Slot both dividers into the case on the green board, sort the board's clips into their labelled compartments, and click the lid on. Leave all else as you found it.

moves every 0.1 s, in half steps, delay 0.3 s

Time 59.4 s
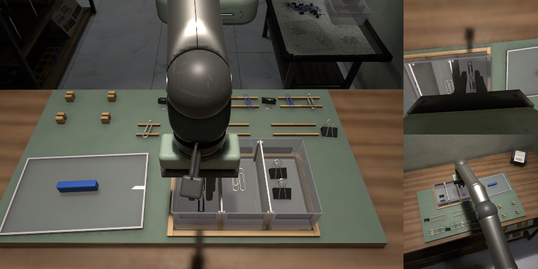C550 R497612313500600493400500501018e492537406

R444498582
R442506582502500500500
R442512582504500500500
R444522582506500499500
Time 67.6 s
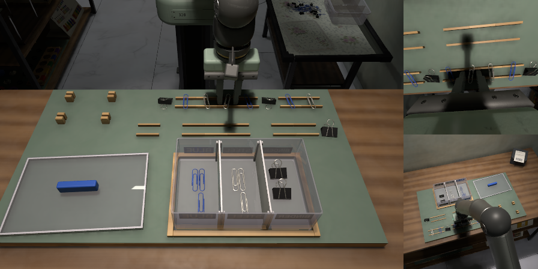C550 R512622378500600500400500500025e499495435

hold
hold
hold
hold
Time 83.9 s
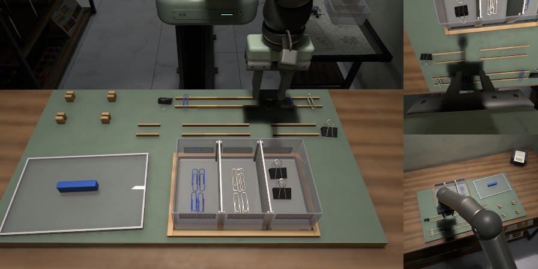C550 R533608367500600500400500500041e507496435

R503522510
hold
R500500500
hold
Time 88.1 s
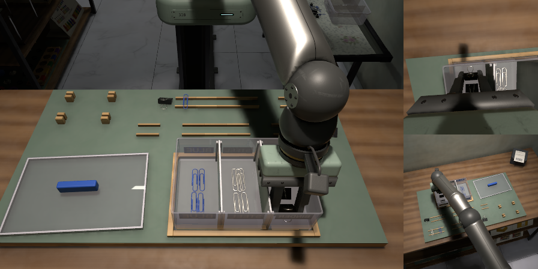C550 R534621308500597476400500500031e511542407

hold
hold
R500490500
R500472500
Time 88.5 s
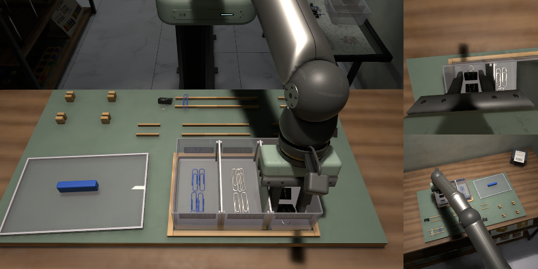C550 R534621308500597476400500500037e511542407

R500444500
R500416500
R512416517500500500504
R531438545
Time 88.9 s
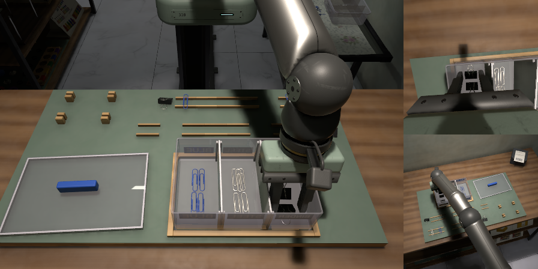C550 R534617308500597476400500500037e511540407

R548466571
R555490585504500500500
R558508588508500501500
R560518590510500501500
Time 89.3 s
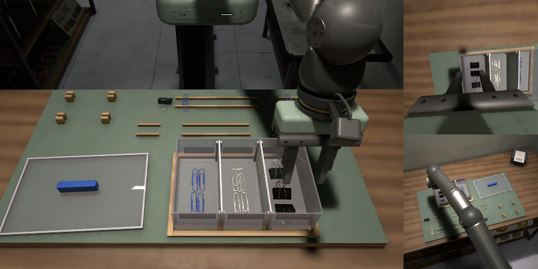C550 R539601315500597476400500500041e512528412

R558526590514500501500
R556532591520500500500
R556540589522500500500e517500508
R553544585522500500500
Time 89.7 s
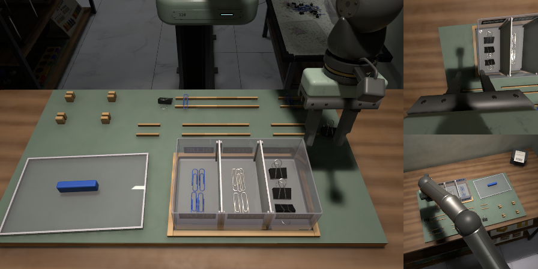C550 R552603334500598481400500500041e518514423

R541544568518500500500
R524540540510500501500
R510528517
R503514506502500500500
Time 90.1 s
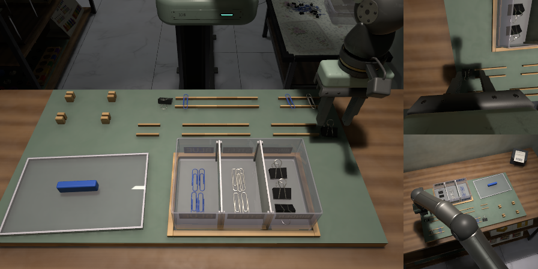C550 R564612353500600497400500500041e523513426

hold
hold
hold
R500512498
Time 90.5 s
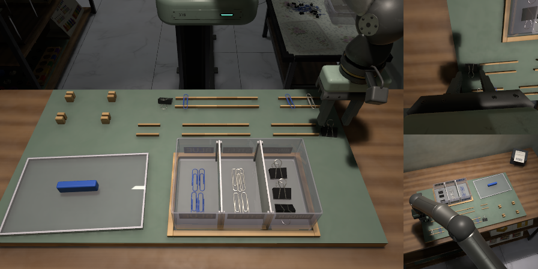C550 R566617357500600500400500500041e525515425

R500522498
R500526498
R500520498
R500514500
R498508500
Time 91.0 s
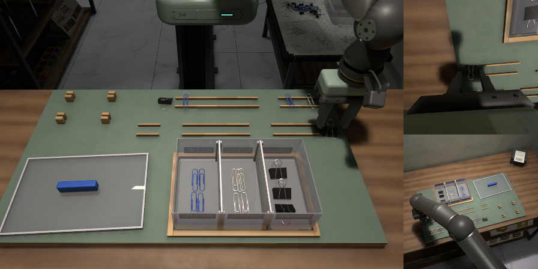C550 R566620357500600500400500500041e526517424

hold
hold
R502500500500500500460
hold
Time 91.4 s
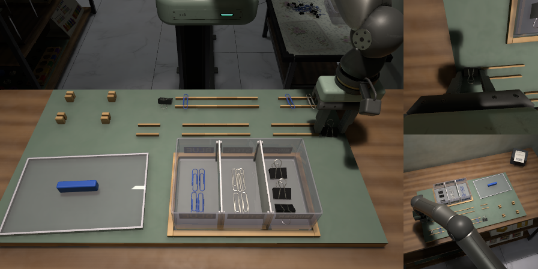C550 R566623357500600500400500500041e526519423

hold
hold
R498498500
R498484498
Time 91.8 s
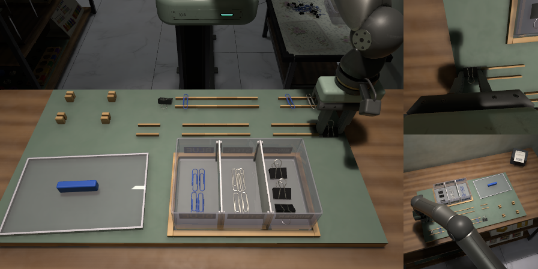C550 R566623356500600500400500500031e526519423

R493466491
R477450468
R460442448
R451442433
R446450425
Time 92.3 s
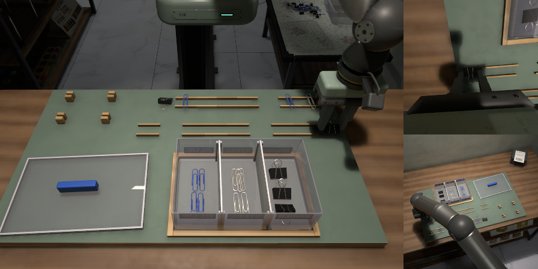C550 R565618355500600500400500500031e525517424

R444456423
R443458421498500500500
R443464419492500499500
R441474416486500499500
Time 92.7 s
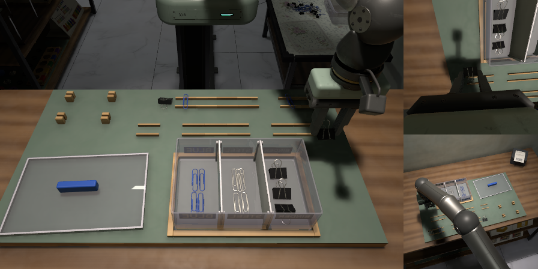C550 R553606340500600500400500500031e519519420

R441498418480500500500
R450528425478500500500
R469562451484500500500
R488586477490500499500
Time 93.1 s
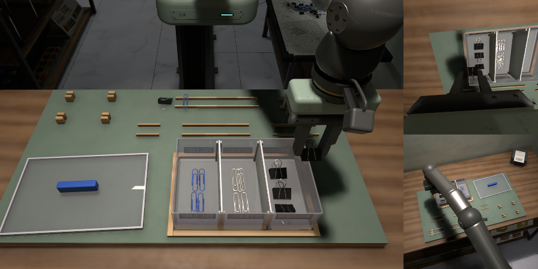C550 R540599322500600493400500500031e513529412

R499576494
R500550500
R500524502
hold
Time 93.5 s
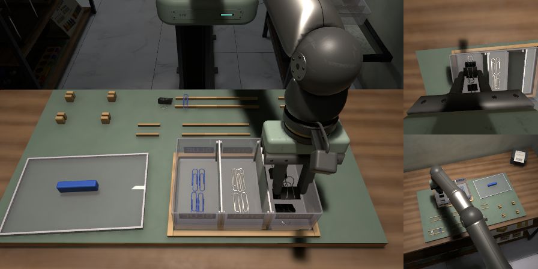C550 R534613313500599483400500500031e510536409

hold
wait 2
R500500500500500500510
R500500500500500500506
hold
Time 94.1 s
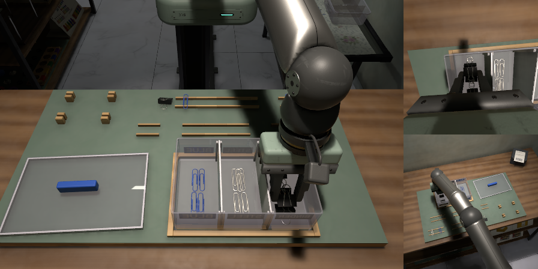C550 R534617313500599483400500500031e510538408

hold
R500492500
R500474500
R503454514
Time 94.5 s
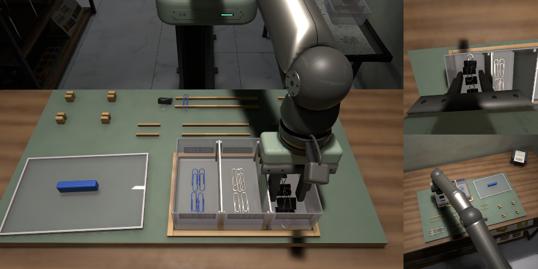C550 R534617313500599483400500500037e510538408

R508436535
R514440561500500500487
R519466584
R520492598502500502500
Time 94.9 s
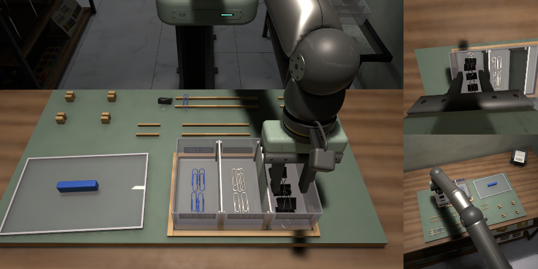C550 R535610315500598483400500500037e510534410

R521502604504500502500
R521510604506500499500
R523514604510500499500
R523520604512500501500
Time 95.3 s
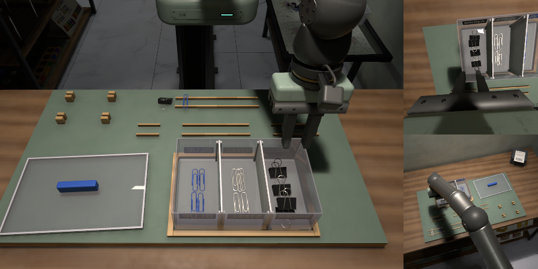C550 R539604334500599483400500500024e512513421

R523524602514500501500
R521526600516500500500
R520530598516500500500
R517534581512500501500
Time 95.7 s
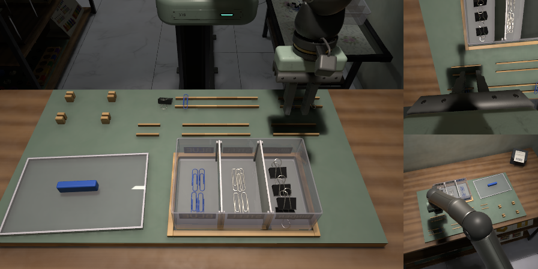C550 R545608358500599490400500500024e513501432

R511534547506500501500
R504526520504500500500
R501512506
hold
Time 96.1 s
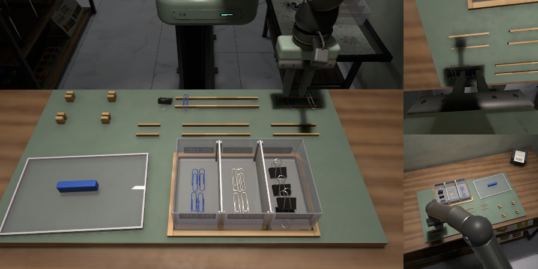C550 R549614377500600499400500500024e515497437

hold
hold
R500512500
R500522500500500502500
R500524500
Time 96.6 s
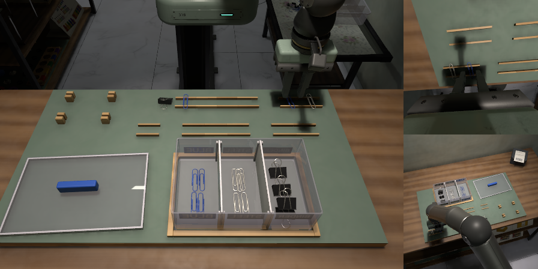C550 R549617378500600500400500500024e516498437

R500522500
R500514500
R500508500
hold
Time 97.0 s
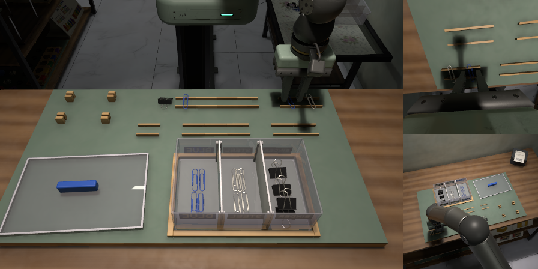C550 R549621378500600500400500500024e517500435

hold
R500500500498500500476
hold
hold
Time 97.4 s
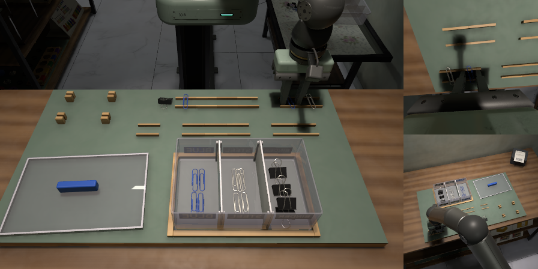C550 R549623378500600500400500500024e518501434

hold
R500498498
R498484496
R491470491
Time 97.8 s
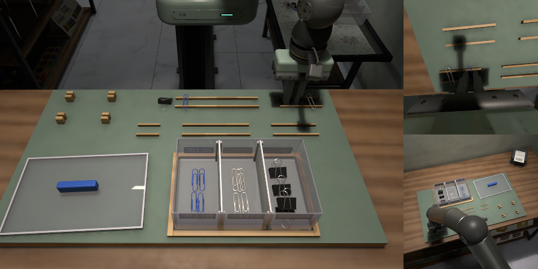C550 R549623378499600500400499500010e518501435

R471458471
R453456451
R439464438
R434472430
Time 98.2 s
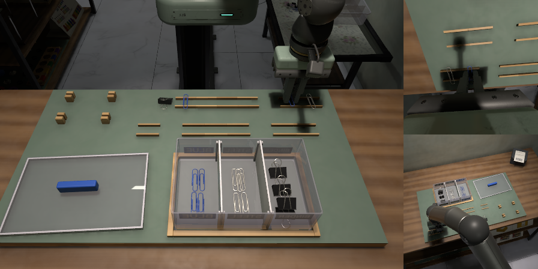C550 R548619377499600499400499500010e517499435

R432474429
R432474429
R432474429500500500500
R432478429
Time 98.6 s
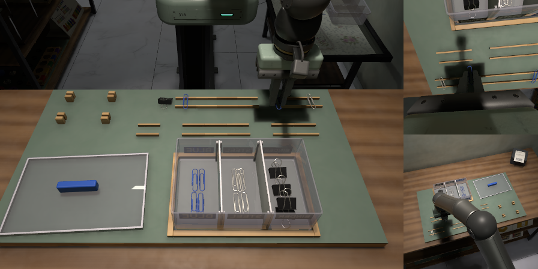C550 R536611364500600500400500500010e509499432

R432480429
R432482429
R430486427
R430496429
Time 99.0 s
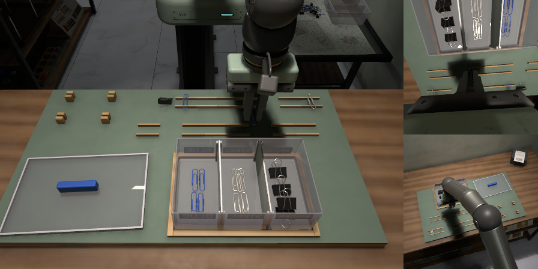C550 R520605349500600500400500500010e502504426

R437516434
R444540442
R464566462
R484582482
